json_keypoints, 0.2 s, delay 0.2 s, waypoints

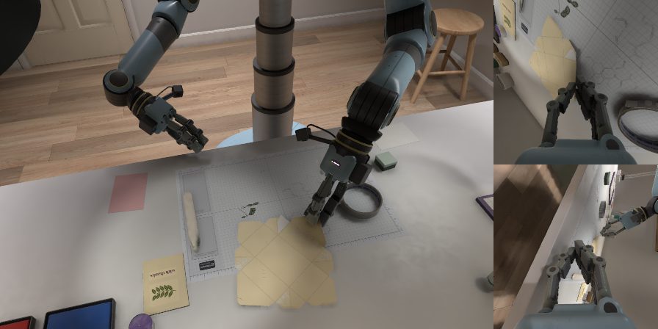R 505 90 35, -8 89 -44, -4 44 90, 0. L 551 400 35, 56 -11 -82, -80 17 -57, 0. Camera 918 511 580, -56 -39 -73, -54 84 -4
{"right": {"points": [515.0, -16.9, 88.0, 505.7, 86.0, 26.2, 505.0, 94.8, 44.1]}, "left": {"points": [483.5, 413.3, 133.5, 542.7, 401.8, 29.3, 558.8, 398.5, 40.7]}}

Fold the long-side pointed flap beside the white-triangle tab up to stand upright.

{"right": {"points": [514.9, -16.6, 88.4, 505.7, 86.0, 26.0, 505.0, 94.9, 44.1]}, "left": {"points": [476.7, 402.9, 134.0, 534.3, 392.2, 28.8, 550.6, 388.8, 40.0]}}
